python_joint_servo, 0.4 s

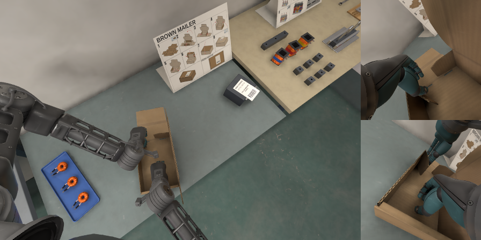R joints -5 5 -67 93 158 57 -144, 223 141 799, -4 -3 -100, 80 60 -5, 25, tips 15 27 124, 21 67 125, 4 66 126, -12 67 122. L joints 52 56 -116 119 1 -80 131, 331 267 840, 2 1 -100, -84 -54 -2, 30, tips 17 -25 125, 21 -70 126, 4 -69 125, -12 -70 122. Torso joints 505. Base. Head 26 69. Camera 211 24 1643, 33 16 -93, 44 -90 0
right.servo_j([-0.092, 0.090, -1.165, 1.622, 2.756, 0.996, -2.509])
right.gripper.move(0.025)
right.move_thumb(0.015, 0.027, 0.124)
right.move_index(0.021, 0.067, 0.125)
right.move_middle(0.004, 0.066, 0.126)
right.move_ring(-0.012, 0.067, 0.122)
left.servo_j([0.901, 0.985, -2.021, 2.081, 0.015, -1.391, 2.289])
left.gripper.move(0.030)
left.move_thumb(0.017, -0.025, 0.125)
left.move_index(0.021, -0.070, 0.126)
left.move_middle(0.004, -0.069, 0.125)
left.move_ring(-0.012, -0.070, 0.122)
torso.move(0.505)
base.move(0.000, 0.000, 0.000)
head.move(0.452, 1.199)

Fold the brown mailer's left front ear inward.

right.servo_j([-0.091, 0.082, -1.166, 1.592, 2.758, 0.999, -2.509])
right.gripper.move(0.033)
right.move_index(0.023, 0.082, 0.127)
right.move_middle(0.004, 0.067, 0.126)
left.servo_j([0.906, 1.084, -2.151, 2.129, -0.345, -1.198, 2.127])
left.gripper.move(0.031)
left.move_thumb(0.015, -0.023, 0.125)
torso.move(0.504)
